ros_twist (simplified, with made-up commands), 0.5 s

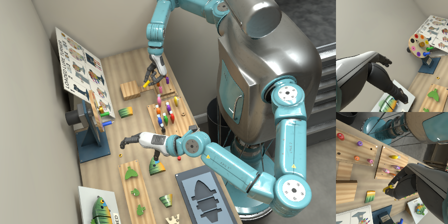R 415 -220 150, 70 0 -72, -54 66 -52, 1, tips 15 36 125, 16 59 125, 6 45 63. L 535 186 264, 45 -25 -86, -74 43 -51, 96, tips 15 12 123, 21 -106 124, 4 -106 125. Base. Camera 550 783 1182, -13 -61 -78, -95 29 -8

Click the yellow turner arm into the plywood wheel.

right_twist: {linear: {x: 0.193, y: 0.087, z: 0.033}, angular: {x: 0.06, y: -0.97, z: -0.04}}
right_gripper: {position: 0.000}
right_thumb: {thumb_x: 0.000, thumb_y: 0.000, thumb_z: 0.000}
right_index: {index_x: 0.000, index_y: 0.000, index_z: 0.000}
right_middle: {middle_x: 0.000, middle_y: 0.000, middle_z: 0.000}
left_twist: {linear: {x: 0.000, y: 0.000, z: 0.000}, angular: {x: 0.00, y: 0.00, z: 0.00}}
left_gripper: {position: 0.096}
left_thumb: {thumb_x: 0.000, thumb_y: 0.000, thumb_z: 0.000}
left_index: {index_x: 0.000, index_y: 0.000, index_z: 0.000}
left_middle: {middle_x: 0.000, middle_y: 0.000, middle_z: 0.000}
cmd_vel: {linear: {x: 0.000, y: 0.000}, angular: {z: 0.000}}
